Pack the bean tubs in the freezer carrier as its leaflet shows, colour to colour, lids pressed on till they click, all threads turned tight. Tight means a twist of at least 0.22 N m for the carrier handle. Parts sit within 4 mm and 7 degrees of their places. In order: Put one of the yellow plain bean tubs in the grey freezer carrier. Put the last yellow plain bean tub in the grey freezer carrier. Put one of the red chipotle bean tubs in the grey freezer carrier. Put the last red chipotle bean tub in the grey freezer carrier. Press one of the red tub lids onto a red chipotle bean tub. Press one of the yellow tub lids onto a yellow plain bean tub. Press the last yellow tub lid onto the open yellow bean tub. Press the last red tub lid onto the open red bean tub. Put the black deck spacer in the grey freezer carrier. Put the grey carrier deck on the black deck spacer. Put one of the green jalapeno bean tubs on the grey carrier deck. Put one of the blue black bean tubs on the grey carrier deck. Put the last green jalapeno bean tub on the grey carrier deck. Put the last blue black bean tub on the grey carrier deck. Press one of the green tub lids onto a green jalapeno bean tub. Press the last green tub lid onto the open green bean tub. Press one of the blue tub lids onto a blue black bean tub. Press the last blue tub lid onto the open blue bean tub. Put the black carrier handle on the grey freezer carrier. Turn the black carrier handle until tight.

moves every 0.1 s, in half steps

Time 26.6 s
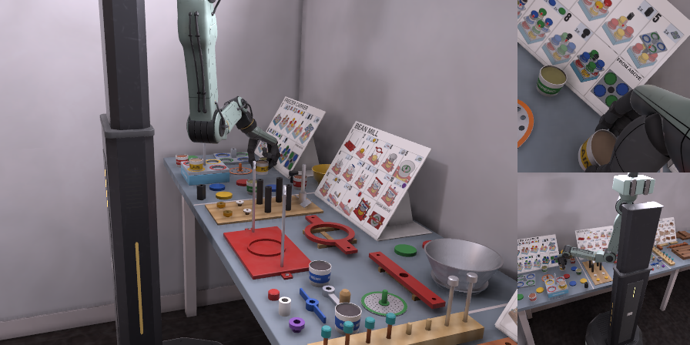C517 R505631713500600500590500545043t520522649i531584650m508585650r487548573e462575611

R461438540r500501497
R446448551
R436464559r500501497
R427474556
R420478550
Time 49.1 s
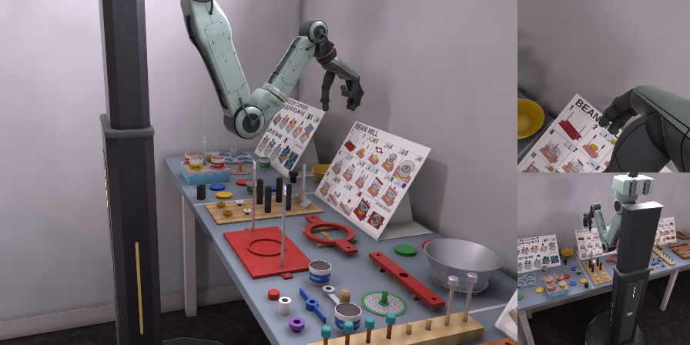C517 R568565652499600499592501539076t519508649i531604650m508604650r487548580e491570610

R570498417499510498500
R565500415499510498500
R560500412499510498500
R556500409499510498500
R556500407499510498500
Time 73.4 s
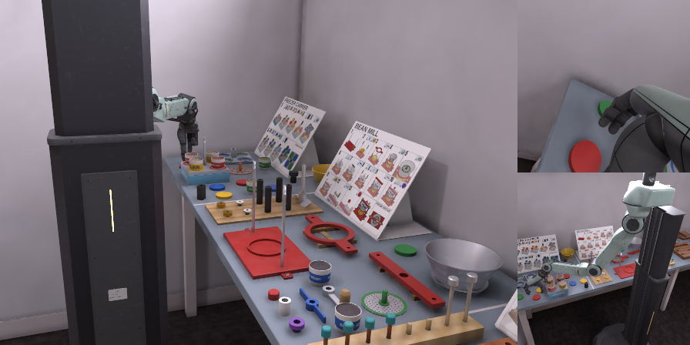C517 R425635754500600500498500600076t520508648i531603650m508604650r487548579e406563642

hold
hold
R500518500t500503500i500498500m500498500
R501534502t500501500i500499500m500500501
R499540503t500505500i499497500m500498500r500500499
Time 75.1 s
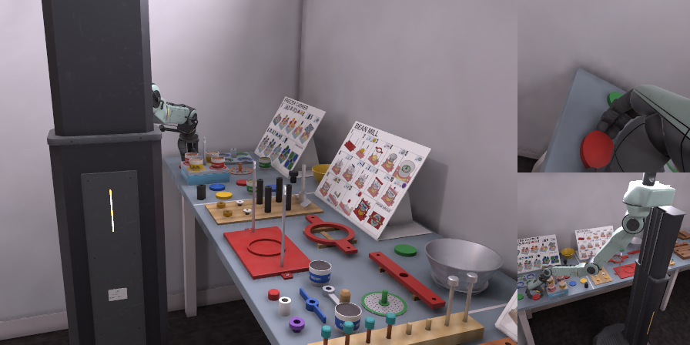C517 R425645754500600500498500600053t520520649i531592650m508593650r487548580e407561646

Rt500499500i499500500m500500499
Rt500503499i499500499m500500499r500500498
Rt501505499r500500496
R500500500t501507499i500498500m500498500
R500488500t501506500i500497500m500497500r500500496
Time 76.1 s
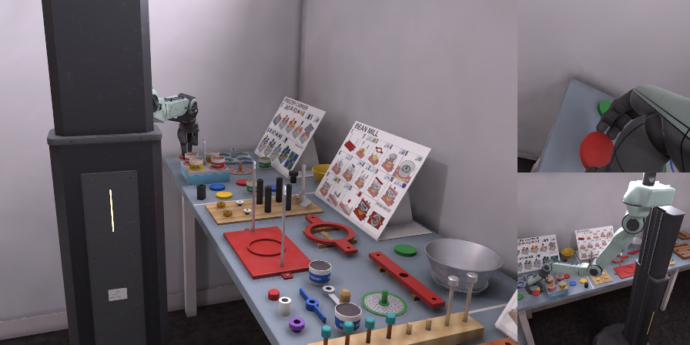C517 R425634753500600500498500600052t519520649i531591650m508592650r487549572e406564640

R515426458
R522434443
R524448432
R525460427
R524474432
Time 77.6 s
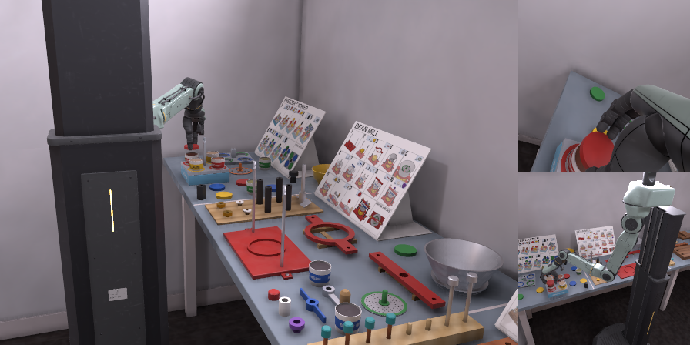C517 R435618726500600500498500600052t519520649i531591650m508592650r487550571e404573619

R499530498
R499520498
R500512500
R500506500
R500506500
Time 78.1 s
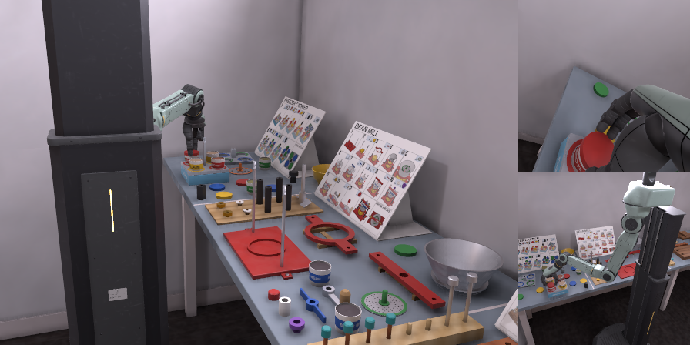C517 R435623725500600500498500600052t519520649i531591650m508592650r487550571e403573618

R500508500
R500508500
hold
R500502500
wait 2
R500502500t501509499i500496500m500496499
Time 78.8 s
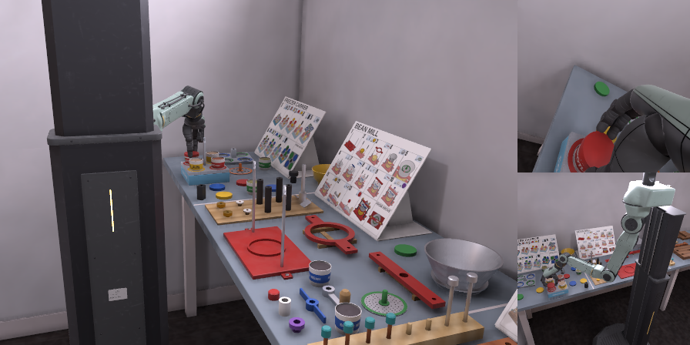C517 R435624725500600500498500600052t519520649i531591650m508592650r487550571e403573618

R500506500t502521496i499490498m499490497
R500508500t503535491i498483497m499483495
R500510500t504541488i498480496m499481495r500501498
R500514500t504541488i498479496m500480495
R500520500r500501497
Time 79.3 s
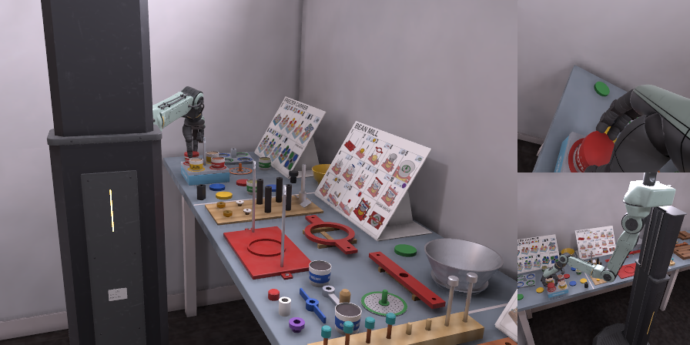C517 R435625725500600500498500600049t520521649i531589650m508590649r487550570e403573618

R500524500t503541488r500501498
R500526500
R500526500
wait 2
R500516500t501522496i499490498m500490498
R500506500t500501500i500499500m500499500
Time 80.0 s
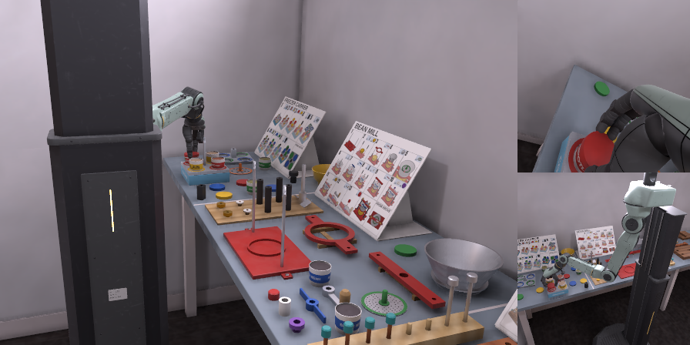C517 R435625725500600500498500600050t520521649i531589650m508590649r487551568e403573618

R500502500t500499500i500501500m500501500
R499498498
Rt500501500i500501500m500501500
Rt500499500i500501500m500501500
Rt500496500i500505500m500505500r500500501
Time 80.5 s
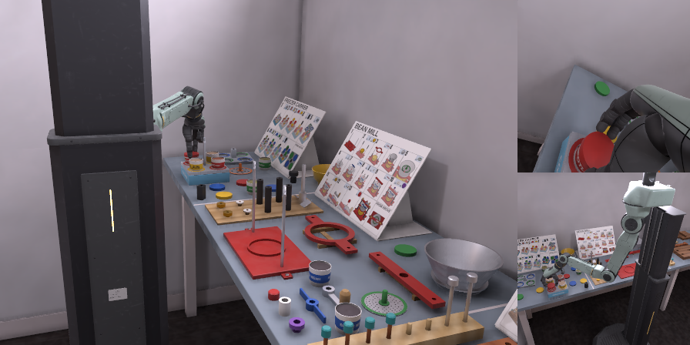C517 R435625725500600500498500600055t520518649i531591650m508592650r487551568e403573618

R501496502t500492500i499509500m500509500r500498505
R501486502t500491500i499510500m500511500r500497508
R501470502i500508500m500508500r500498508
R503454508500512500500i500504500m500503500r500499506
R506446517500524500500
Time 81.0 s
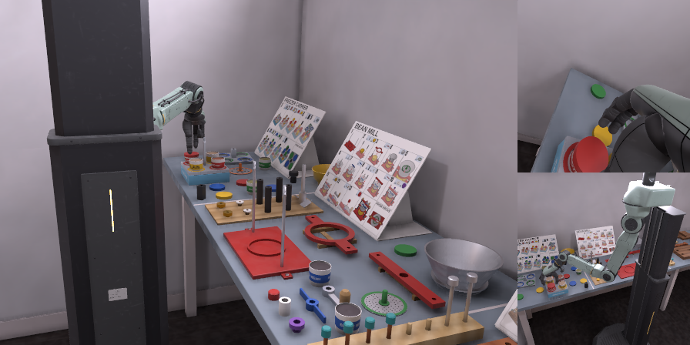C517 R435618726500600500502500600076t520509649i531603650m508604650r487548577e403573619

R512456534500530500500r500500502
R518470549500534500500t499500500
R521488558500534500500
R520506556500534500500
R519520553499536498500
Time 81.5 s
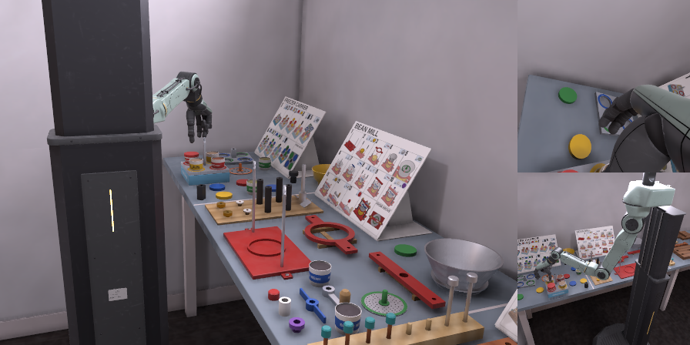C517 R440612739499600500533501595076t519508649i531603650m508604650r487548579e405569629

R517530547501536497500
R515540541501534497500
R512550534502536499500
R510558526502536499500
R507564519501534497500
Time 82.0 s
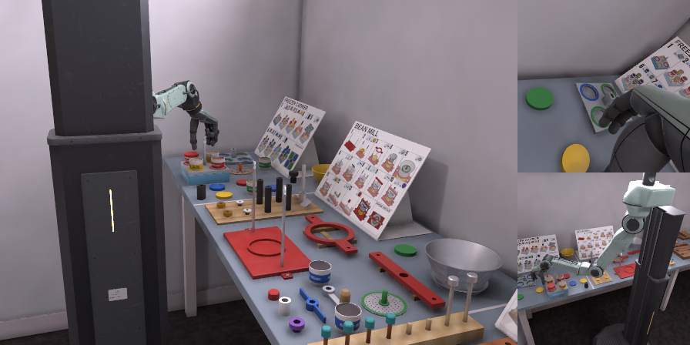C517 R444624750499600499563501578076t519508649i531603650m508604650r487548579e405564641

R502560512501528497500
R501550504501522497500
R500530500502512499500
hold
R501500497500500500500
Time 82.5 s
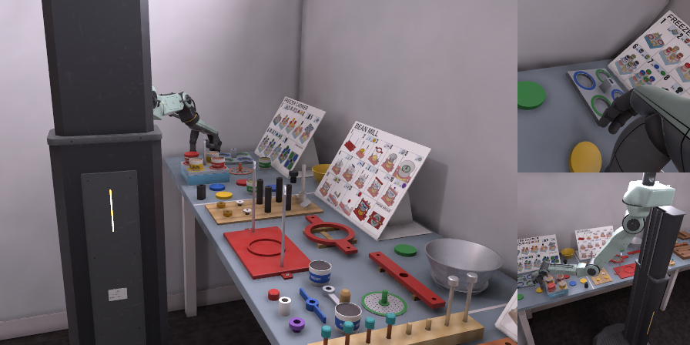C517 R444634751500600500575500566076t519508649i531603650m508604650r487548579e404562645

hold
R500504500t500501500i500498500m500498500
R500518500t500504500i500496500m500495500
R500532500
R499540498t500499500i500499500m499500500
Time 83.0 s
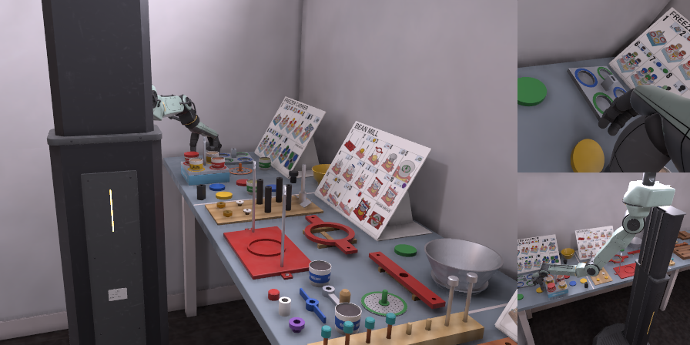C517 R444638751500600500575500566070t519511649i531600650m508600650r487548579e405561646

R499538498t501509500i500495500m500496500r500500499
R500530500t500500499i500499500m500499500r500500501
R500520500t500503500i500498500m500498500r500500501
R500510500t500498500i500502500m500501500
Rm500501500
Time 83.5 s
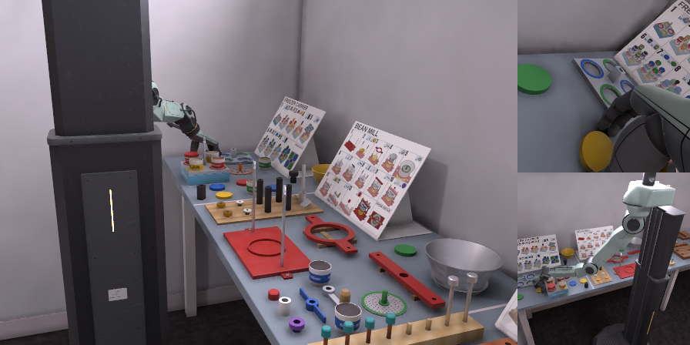C517 R444645751500600500575500566065t520514649i531598650m508598650r487548580e405559649

Rt500499500
hold
Rt500502500i500498500m500498500
R500502500t500506500i500495500m500495500
R500504500t500509500i500491500m500492500
Rt500511500i500490500m500490500
Rt500511500i500489500m500489500
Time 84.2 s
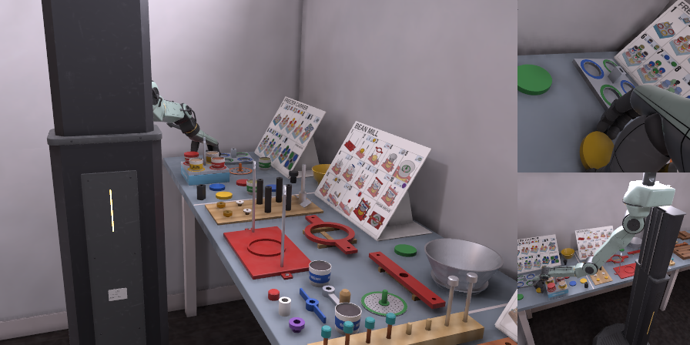C517 R444645751500600500575500566053t520519649i531591650m508591650r487548580e405559649

Rt500500499i500500499m500501500
Rt500504499i500500499m500500499r500500497
Rr500500496
R499500498t500507500i499497500m500498500
R499484498500504500500r500500496
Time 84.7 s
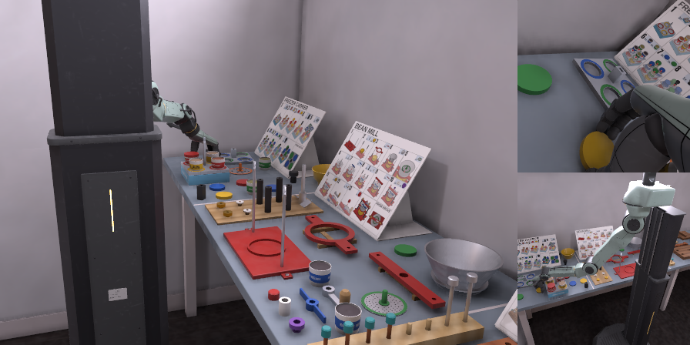C517 R444645751500600500575500566053t520519649i531591650m508591650r487548576e405559649

R500466500500508500500
R502448499499518498500m500497499r500500497
R503436497499528498500r500501498
R504434492500534500500
R505438490498536501500
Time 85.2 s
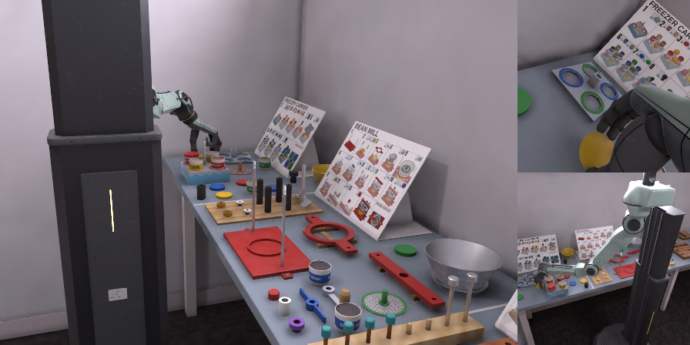C517 R445631750500600501587500550052t519519649i530591650m508591650r487549572e403560648

R509440484498538501500
R513444478498538501500i500497500r500501499
R520452467497538499500
R524460460497538499500
R527470452498536501500
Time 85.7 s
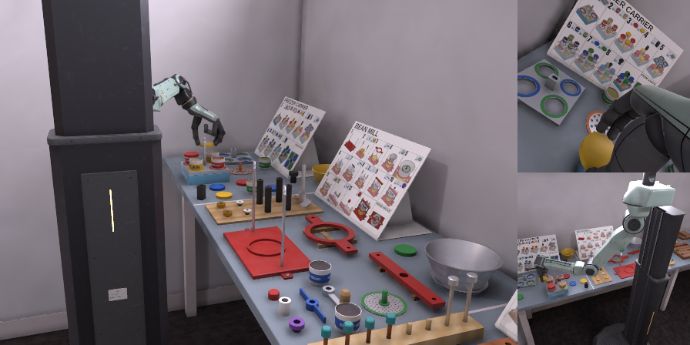C517 R449618742500600500599500516052t519519649i531591650m508591650r487550571e403560649

R530478449498534501500
R527488456497528499500
R520498467497520499500
R510502481498512501500
hold
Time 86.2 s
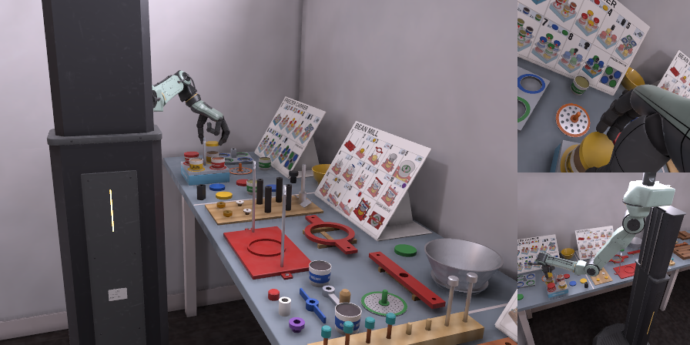C517 R455615732500600500600500494052t519519649i531590650m508591650r487550571e404561646

hold
hold
R500514500
R500528500
R500532500
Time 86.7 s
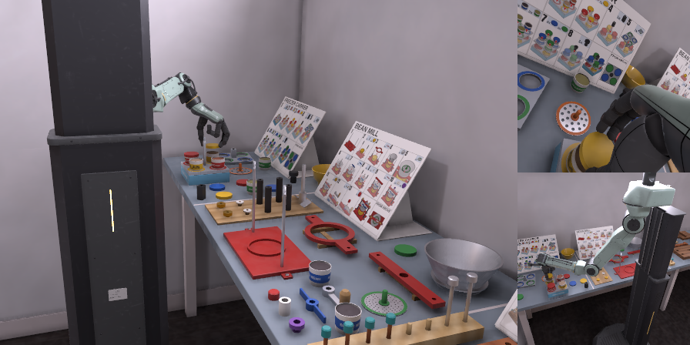C517 R455618732500600499600500493052t519519649i531590650m508591650r487550571e404561647

R499528503
R499520503
R500512500
R500506500
R499506498
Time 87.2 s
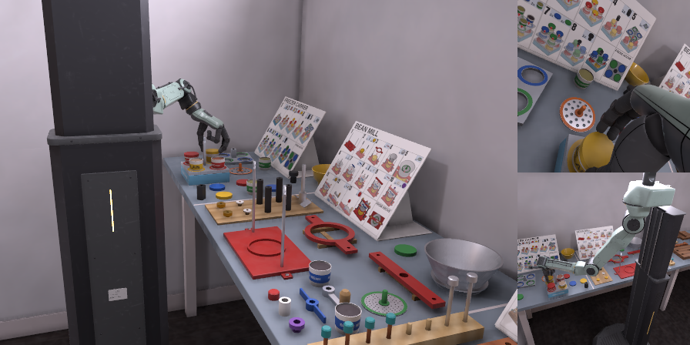C517 R455623733500600499600500493052t519519649i531590650m508591650r487550571e404561647

R500508500
R500508500
R500504500
hold
hold
R500504500t502515498i499493499m500493499
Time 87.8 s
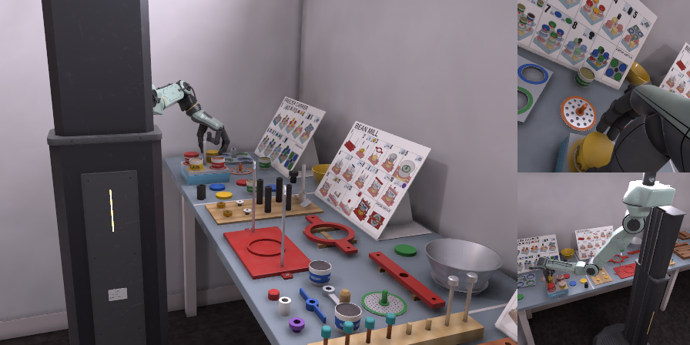C517 R455624733500600500600500493052t519519649i531591650m508591650r487550571e404561647

Rt503529494i499486498m500487497
R500506500t504541488i498479495m499481494r500500499
R500510500r500501498
R500516500t504542488i497478495m500479494r500501497
R500520500500500500500
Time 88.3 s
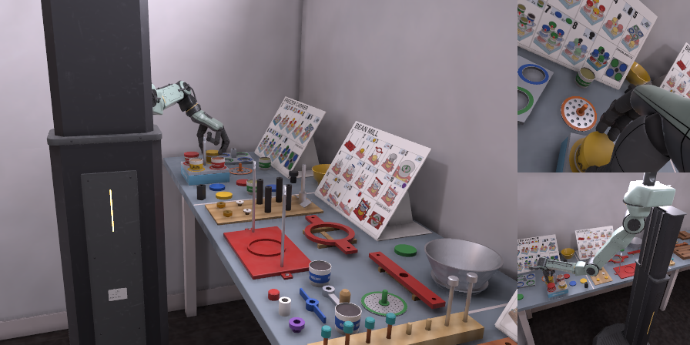C517 R455625733500600500600500493049t519521649i531589650m507590649r487551569e404560647

R499524498t505542487
R499526498
R499526498
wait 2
R500516500t502522496i499489498m500489497
R500506500t500500501i500499500m500499500
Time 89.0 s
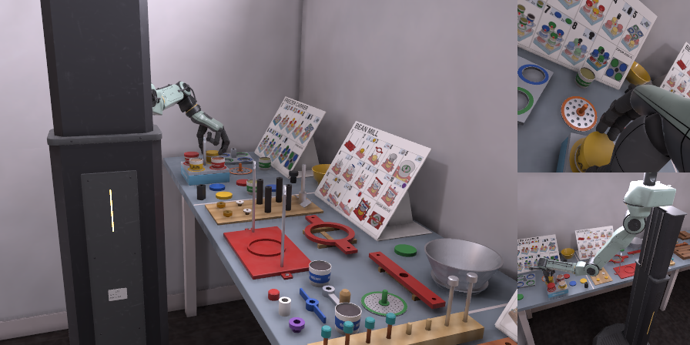C517 R455625733500600501600500493049t519521649i531589650m508589649r487551568e404561647

R500502500t500499500i500501500m500501500
R499498498
Rt500501499i500501500m500501500
R499498498t500500499i500501500m500501500
Rt500496500i500505500m500505500r500500501
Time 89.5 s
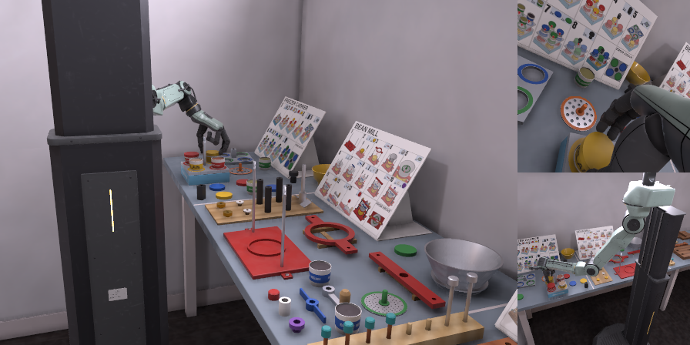C517 R455624732500600500600500493054t519518648i531591650m508592650r487551568e404561647

R501498502t501493500i499509500m500509500r500498505
R501486502t501492500i499511500m500511500r500497508
R499474496t500493500i500508500m500509500r500498508
R493470481t500496500m501504500r500499506
R486472462
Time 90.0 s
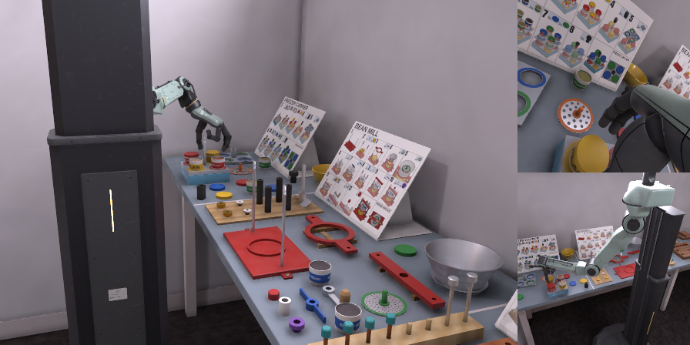C517 R455620731500600500600500493076t519509648i531603650m508604650r487548578e404562645

R478484440r500500502
R471500421
R469508409
R470508405
R479508401
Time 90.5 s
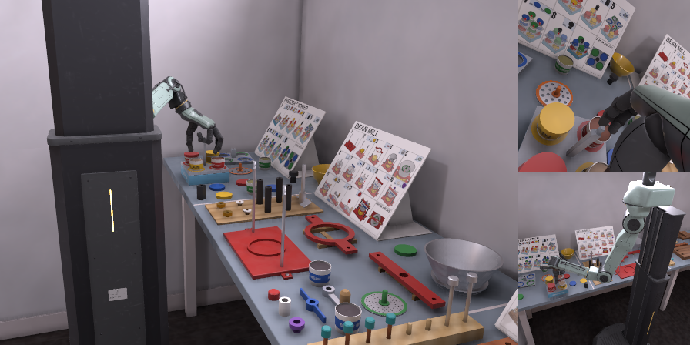C517 R447618710500600501600500493076t519508648i531603650m509604650r487548579e398572624

R494510400
R513514402
R529516404
R545518413
R557518422
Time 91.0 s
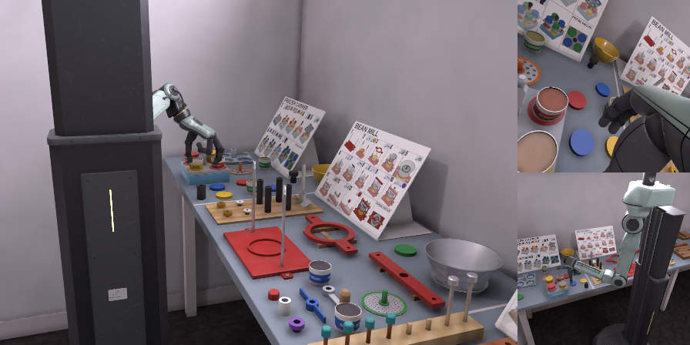C517 R452622683499600501600501494076t519508648i531603650m509604650r487548579e394577600

R565518427
R567520431
R561526440
R551532452
R533540467
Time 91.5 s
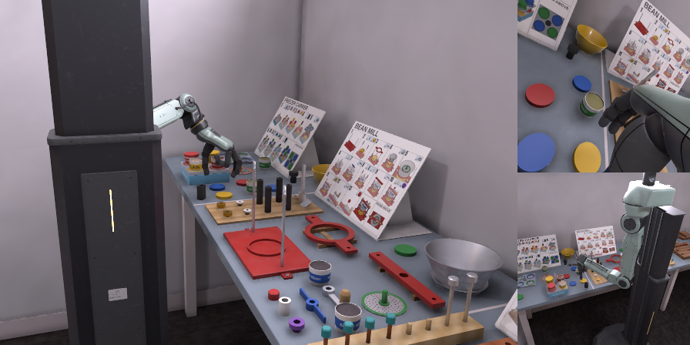C517 R469628666499600500600501494076t519508648i531603650m509604650r487548579e391577592

R515542484
R505528496
hold
hold
R500500500
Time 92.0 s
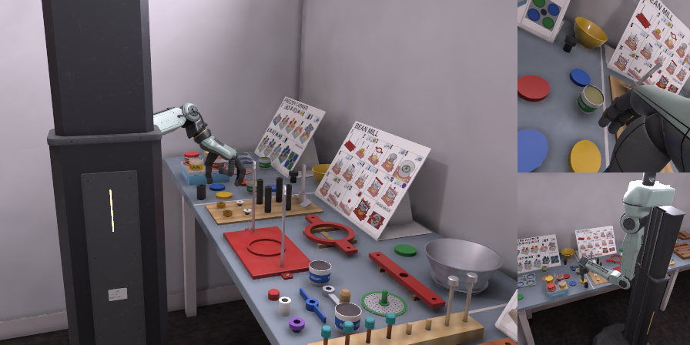C517 R471634664500600500600500493076t519508648i531603650m509604650r487548579e390577592

hold
hold
hold
R503500501
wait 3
R500516500t500505500i500497500m500497500
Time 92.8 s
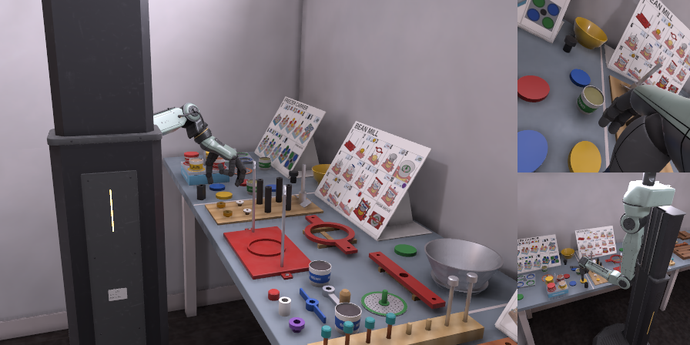C517 R471634664500600500600500493076t519508648i531603650m509604650r487548579e391577592

R500534500i500498500m500498500
R500540500t501518499i499492500m499492499r500500498
R500536500t500502500i500498500m500498500r500500501
R498530501t500508500i500495500m500495500r500500499
R497522499t499493501i500502500m500501501r500500501
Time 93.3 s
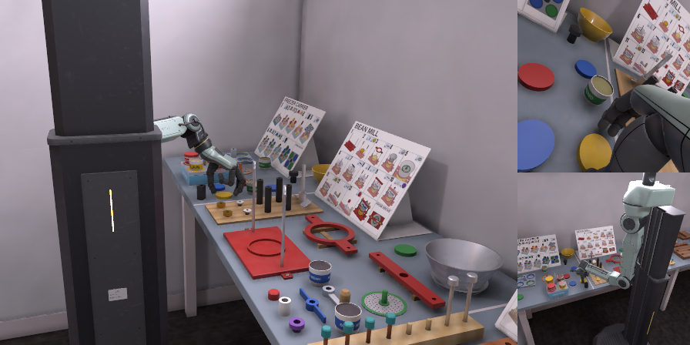C517 R471644664500600500600500493061t520518648i531598650m508598649r487548579e391577592

R499512498
Rt500494500i500502500
R500500500
hold
Rt500502500i500498500m500498500
R500502500t500506500i500495500m500495500
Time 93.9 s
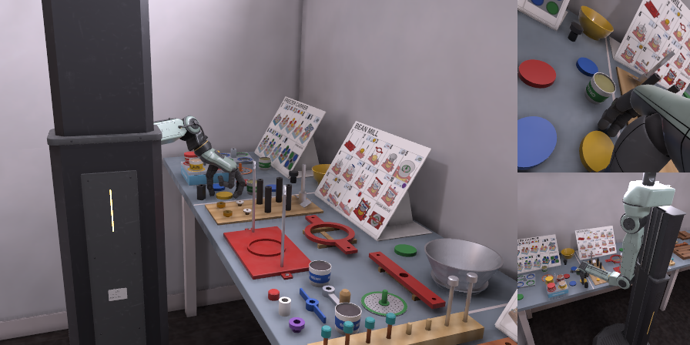C517 R471645664500600500600500493064t520514649i531598650m508598650r487548580e391577592

Rt500509500i500492500m500491500
Rt500511500i500490500m500489500
Rt500511500i500489500m500489500
Rt500500499i500500499m500499500
Rt500504499i500500499m500499499r500500498
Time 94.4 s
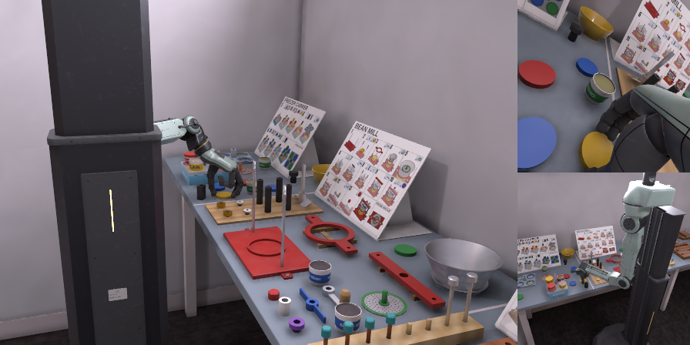C517 R471645664500600500600500493053t519519649i531591650m508590650r487548580e391577592

Rr500500496
R500500500t501507499i500498500m500497499
R500488500500498500500r500500496
R499472503
R495454508500496500500t500505500i499497500r500501497
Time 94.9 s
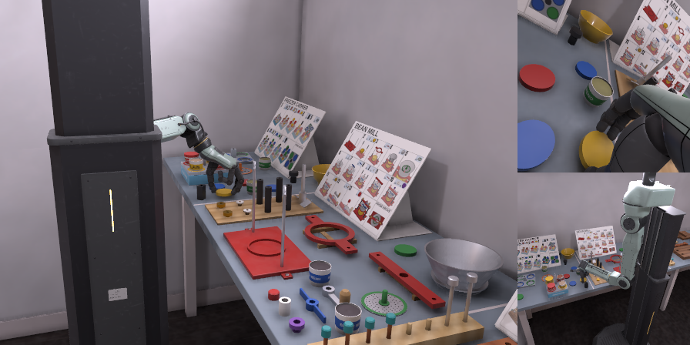C517 R471641664500600500600500495052t520520648i531592650m508591650r487549574e391577592

R487446517500492500500
R473448537500488500500
R459454557500486500500r500501499
R452458568500484500500
R450460573498484501500
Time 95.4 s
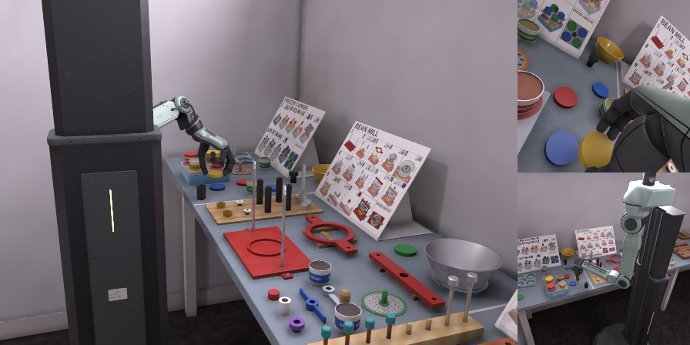C517 R461628678501600500600499507052t520520649i531591650m508591650r487550572e392577594

R450460573499482503500
R450460573501482502500
R449462572501482502500
R451464569501484502500
R457466562501486502500
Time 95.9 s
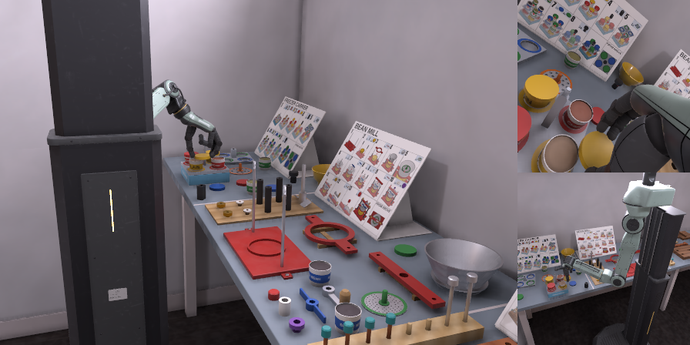C517 R448617697501600500597499523052t520520649i531591650m508591650r487550572e395576604

R461472552501488502500
R471484538501492502500
R482496526501494502500
R491502512
R498500505
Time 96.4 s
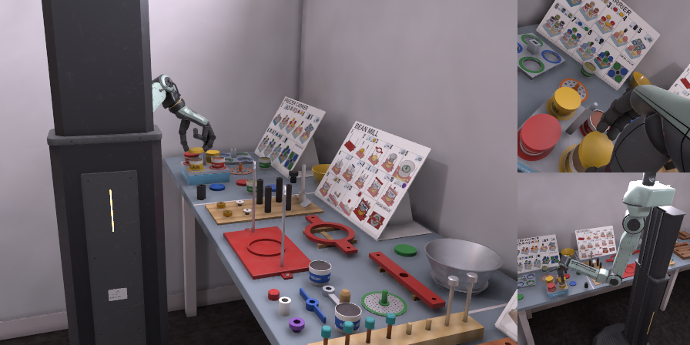C517 R442615705500600499596500528052t520520649i531591650m508591650r487550572e395575610

hold
hold
R500514500
R499528498
R499534498
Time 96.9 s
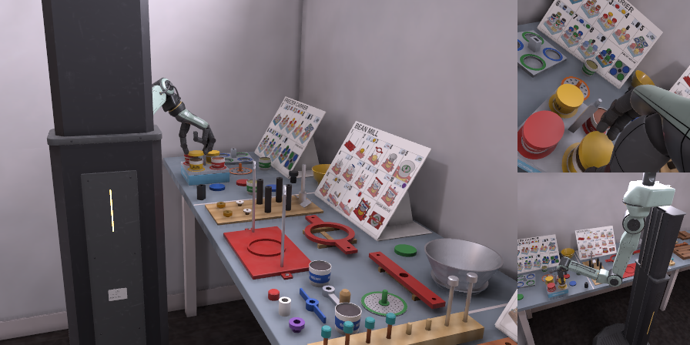C517 R442619705500600500596500528052t520520649i531591650m508591650r487550572e395575610

R500530500
R500520500
R499510498
R499508498
R500508500
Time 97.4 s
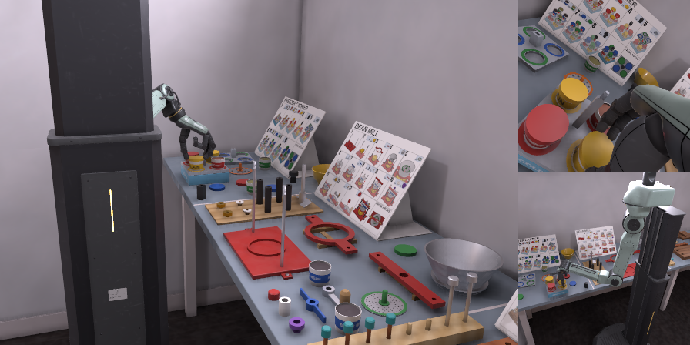C517 R442623705500600500596500528052t520520649i531591650m508591650r487550572e395576609

R500508500
R500506500
R500504500
R500502500
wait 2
R500502500t499515498i500493499m500493499
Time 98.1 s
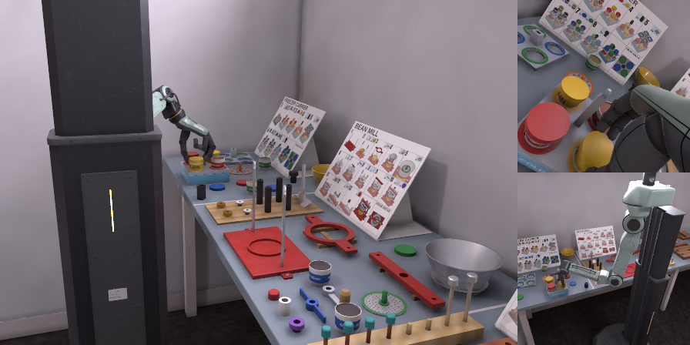C517 R442624705500600500596500528052t520520649i531591650m508590650r487550572e395576609

R500504500t501529494i499486498m500486497
R500508500t503541488i498480496m500480494r500500499
R500510500t503541488r500501497
R500516500t504542487i498480495m499480493
R500520500m499479493r500501497
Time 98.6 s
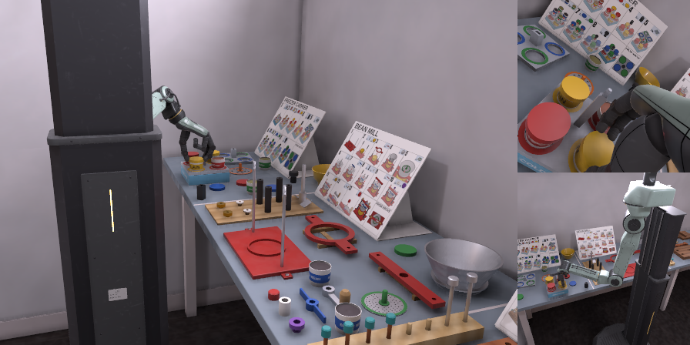C517 R442625705500600500596500528048t519521648i531589650m507589649r487551569e395576609

R500524500
R499526498
R499526498
hold
hold
R499514498t502522496i499490498m500490497
